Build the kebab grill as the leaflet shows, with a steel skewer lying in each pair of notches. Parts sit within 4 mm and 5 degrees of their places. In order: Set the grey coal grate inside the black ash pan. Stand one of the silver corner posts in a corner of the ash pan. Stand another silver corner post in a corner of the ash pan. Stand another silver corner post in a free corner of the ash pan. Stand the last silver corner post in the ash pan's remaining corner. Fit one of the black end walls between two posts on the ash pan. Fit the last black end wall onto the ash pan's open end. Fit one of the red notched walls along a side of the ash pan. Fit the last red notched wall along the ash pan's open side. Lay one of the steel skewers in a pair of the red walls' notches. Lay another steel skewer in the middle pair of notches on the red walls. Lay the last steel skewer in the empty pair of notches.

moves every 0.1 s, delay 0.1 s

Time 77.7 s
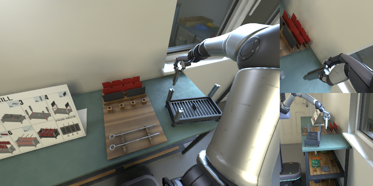C548 R554593379499600503454497589015t512526604i520553605m505554605r492536547e554521291 E482548

B492496483
B483491466
B476488451
B471485441
B468485436
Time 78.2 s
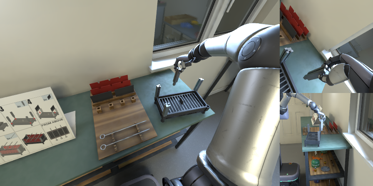C548 R554593378500600503454497589015t513526604i520553605m505554605r492536547e552520292 E482548

B468485438
B472487445
B479489456
B487493472
B495498489
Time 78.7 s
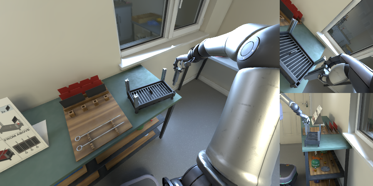C548 R553593379499600503454497589015t513526604i520553605m505554605r492536547e552521293 E482548

hold
hold
hold
hold
hold
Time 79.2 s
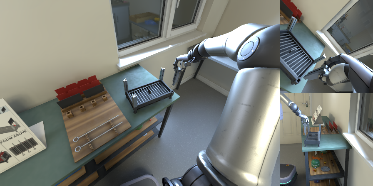C548 R554593379500600503454497589015t513526604i520553605m505554605r492536547e555521290 E482548

hold
hold
R499511499500502500500
R500524498500503500500
R500534498500503501500
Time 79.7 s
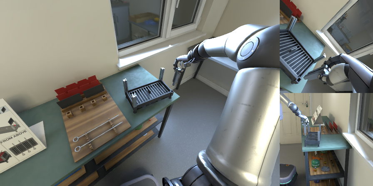C548 R554595379500600503455497589015t513526604i520553605m505554605r492536547e554521291 E482548

R500534498
R500524498
Rt501515495i498491497
R499503499
hold
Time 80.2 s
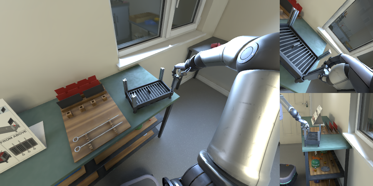C548 R554605378499600503457497590015t513526604i520553605m505554605r492536547e558525293 E482548

hold
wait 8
R498500499
R498502498500501500500
R498504498
R499505498
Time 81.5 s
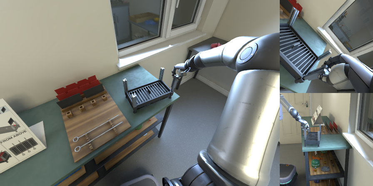C548 R554606378499600503457497590015t513526604i520553605m505554605r492536547e558525294 E482548

R499506498
R499507498
R499507499
R500506499
R500506499
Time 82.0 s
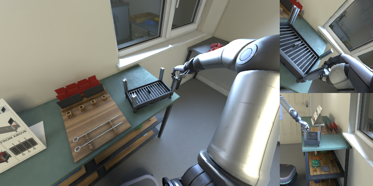C548 R554609378499600503458497591015t513526604i520553605m505554605r492536547e559526294 E482548

R500506499
R499506499
R499506499
R499506499
R499506499
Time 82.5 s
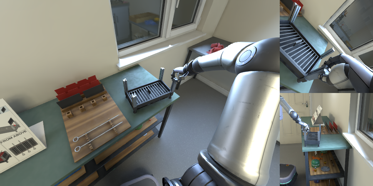C548 R554612378499600503458497591015t513526604i520553605m505554605r492536547e560528295 E482548

R499506499
R499506499
hold
hold
hold
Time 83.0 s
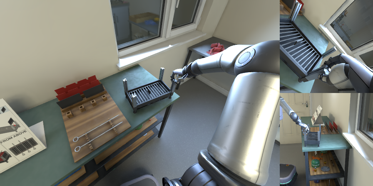C548 R554615378499600503458497591015t513526604i520553605m505554604r492536547e561529296 E482548

Rt501510497i499494498m500496498
Rt500503500i500498500m500499500
Rt500499500i500501500m500501500
Rt500498500i500502500m500502500
Rt500497500i500504500m500503500
R499500499i500503500
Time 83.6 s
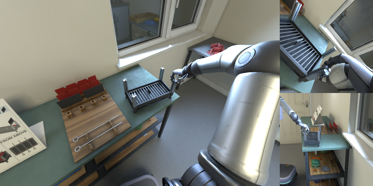C548 R554615378499600503458497591019t512523605i520554605m505555605r492536547e561529296 E482548

Rm500501500r500500501
Ri500501500m500501500r500499504
R499495499t500497500i500503500m500503501
R499481499r500499505
R499465502500501500500r500499504
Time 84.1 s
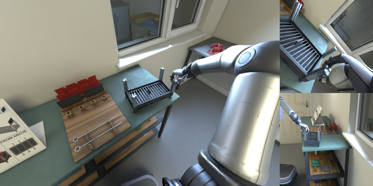C548 R554615378499600503458497591024t512521605i520558605m505558605r492535550e561529296 E482548

R498454512501504500500m500501500r500499504
R496454525502509500500t500506500i500495500m500494500
R495469542502514500500m500494500
R494486553503517500500i500495500m500494500
R494499551503516500500t501503499m500498499
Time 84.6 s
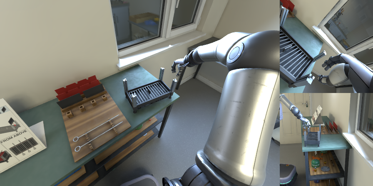C548 R553600385499600504466496594021t512523605i520556606m505556606r492534555e553525297 E482548

R494503540503513500500t501508498i500496499m500496498r500500499
R495502523502508500500t500502499i500498499m500498499r499500500
R497500510t500506498i500496499m500496499r500500499
Rt501510497i499495499m500495499r500500497
Rt501510497i499495499m500495498
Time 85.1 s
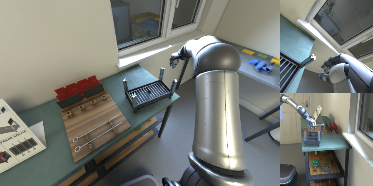C548 R551600400500600507482493598010t513529603i520552605m505551604r491534555e544535305 E482548

Rt500494502i500503501m500503501r500500502
Rm500505502
Rt499490503m500505502 B500504504
B501514515
B501528530
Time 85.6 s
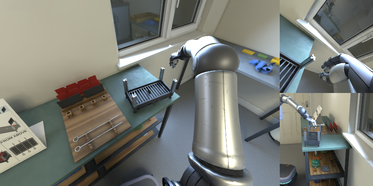C548 R551600401499600507482493598012t513528604i520552605m505552605r492534555e543535306 E482548

B501540544
B501550555
B500557563
B500561567
B500560567
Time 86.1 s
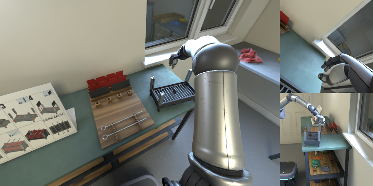C548 R551600400500600507482493598014t513526604i520553605m505552605r492534556e543535305 E482548

B500557563
B500550555
B500541545
B500529532
B500515517
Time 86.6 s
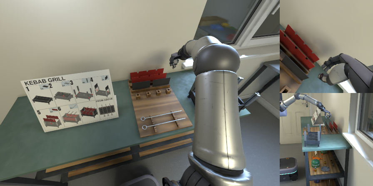C548 R552600400500600507482493598014t513526604i520553605m505552605r492534556e545535306 E482548

hold
hold
hold
hold
hold
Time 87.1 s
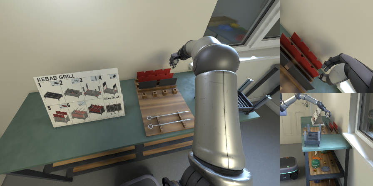C548 R551600401499600507482493598014t513526604i520553605m505552605r492534556e543535306 E482548

hold
hold
hold
R499509499
R499520499
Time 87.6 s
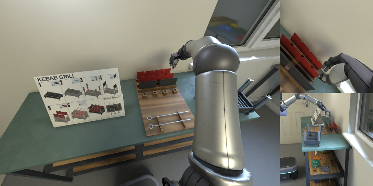C548 R551600401500600507482493598014t513526604i520553605m505552605r492534556e544535306 E482548

R499536499
R500546499501499501500
R500546499
R500538499
R499523499500500500500
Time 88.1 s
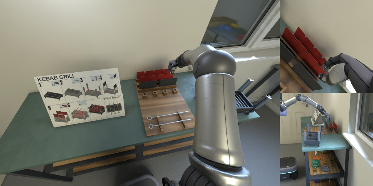C548 R551614401499600508481492598014t513526604i520553605m505552605r492534556e547541308 E482548

hold
hold
hold
hold
hold
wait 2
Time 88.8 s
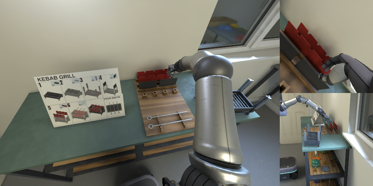C548 R551620401499600507481492598014t513526604i520553605m505552605r492534556e548544310 E482548

hold
R500505498
R499512498
R499520498
R499524498t500504500i500496500m500496500
R500523499t500505500i500495500
R500520499i500495500m500495500
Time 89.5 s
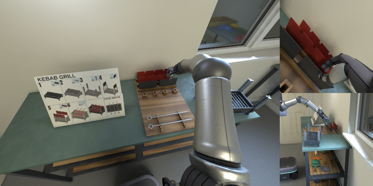C548 R551626401499600507481492598013t513527604i520552605m505552605r492534556e549547311 E482548

R500513499t500504500i500495500m500495500
Rt500504500i500495500m500495500
Rt500504500i500495500m500495500
Ri500496500m500496500
Rt500504499i500498499m500499499r500500499
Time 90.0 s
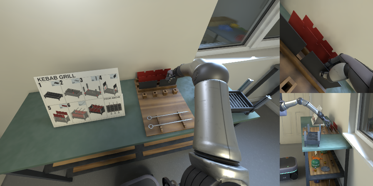C548 R552631401499600508481492598000t513532605i520545606m505545606r492534556e551550312 E482548

Rt501509497i499497498m500497498r500500498
Rt501513495i498495497m499496497r500500497
Ri499496497
Rt501514495i499494498m499493498r500500498
Ri499493497m500493497r500500498
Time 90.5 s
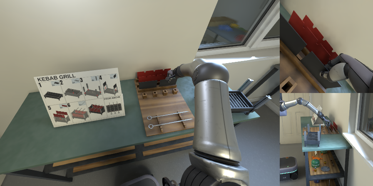C548 R552631401499600508481492598000t513533604i519543606m505544605r492534553e551551312 E482548

R499495499r500500498
R499489499
R499481499r500500498
R498472499501499500500
R501464493501495500500
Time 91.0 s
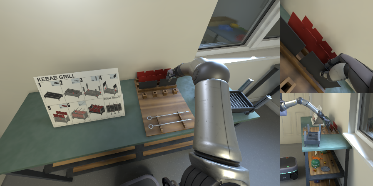C548 R551629400499600507481493598000t513533605i521543606m506543605r492534550e550549311 E482548

R506458485500488500500t502514495m499494497r500501498
R514457473500480500500
R520460463500471500500e538474472
R523464456500466500500e542480470
R524466453500462500500r500501499
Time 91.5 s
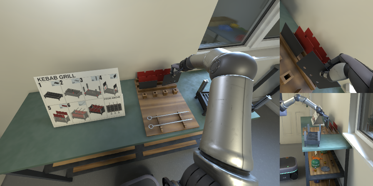C548 R555614394498600507463492593000t513533605i521543606m505543605r492535548e558539304 E482548

R524468452500461500500
R525468451500461500500
R526468451499461500500
R526468451499461500500
R526468452499461499500
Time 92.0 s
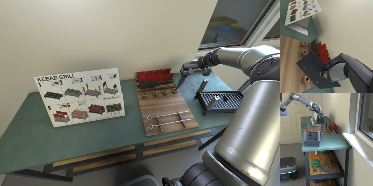C548 R565601375494600506421492560000t513533605i521543606m505543605r492536547e573534293 E482548

R526468452499461500500
R525468452499461500500
R525469452499462500500
R522471457500466500500
R518476465500472499500
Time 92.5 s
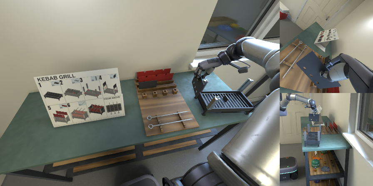C548 R576589356492600501401492510000t513533605i521543606m505543605r492536547e580535287 E482548

R512483476499480499500
R507490486
hold
hold
hold
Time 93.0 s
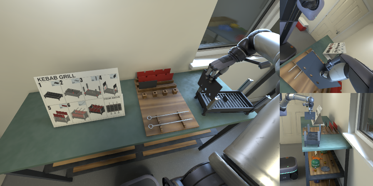C548 R582582347493600499402493483000t513533605i521543606m505543606r492536547e581535286 E482548

hold
B500499500
B501494499
B501484496
B502472493
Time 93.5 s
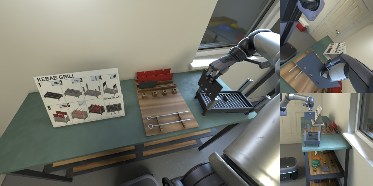C548 R582582347493600499402493483000t513533605i521543606m505543606r492536547e582535286 E482548

R503501501500500501500 B503461490
B504452488
B505445487
B505440485
B505437484
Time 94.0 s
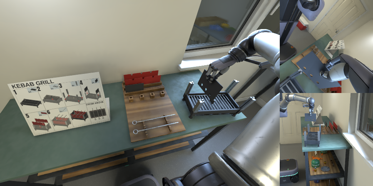C548 R582583347492600499402492483000t513533605i521543606m505543606r492536547e582535286 E482548

R499498498 B505435484
B505436484
B505439485
B505443486
B504450488
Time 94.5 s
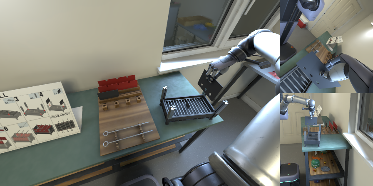C548 R581583347492600499402492483000t513533605i521543606m505543606r492536547e581535285 E482548

B503459490
B502469492
B502479494
B501491497
hold
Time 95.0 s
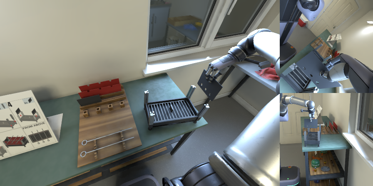C548 R581583347492600499402492483000t513533605i521543606m505543606r492536547e580535285 E482548

hold
hold
hold
Rt503514495i497492497r500501500
hold
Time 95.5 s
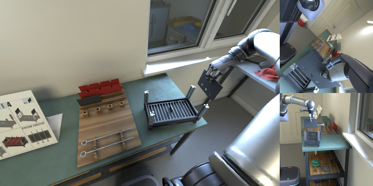C548 R582582347492600499402492483000t513533605i521543606m505543606r492536547e581535286 E482548

hold
R494504501501501500500
R491511503502501501500
R491518503502501501500
R494519501
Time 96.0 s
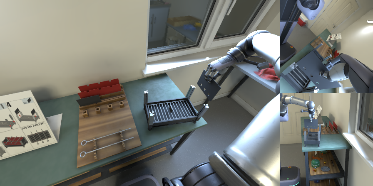C548 R581584347492600499402492484000t513533605i520543606m505543605r492537547e581535286 E482548

R497514500
R498507499501500500500
R499502499
hold
hold
